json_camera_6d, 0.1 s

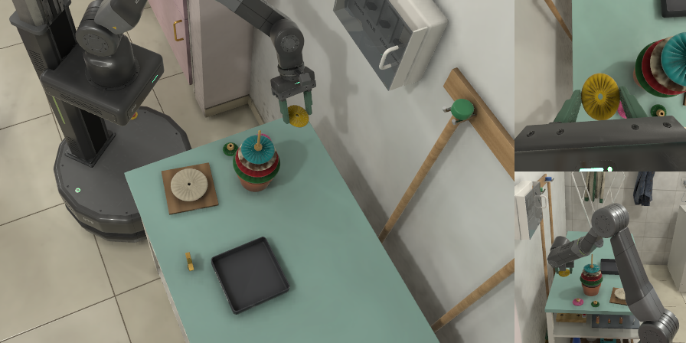R 110 -158 1573, 16 80 58, -89 37 -27, 60. Base. Camera 1454, 5 -49 -87
{"arm": {"position": [0.110, -0.158, 1.573], "rotation": [0.435, 0.475, -0.765, -0.887, 0.373, -0.273], "gripper": 0.060}, "base": [0.000, 0.000, 0.000]}

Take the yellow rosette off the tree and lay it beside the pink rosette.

{"arm": {"position": [0.112, -0.136, 1.621], "rotation": [0.500, 0.443, -0.744, -0.843, 0.445, -0.302], "gripper": 0.059}, "base": [0.000, 0.000, 0.000]}
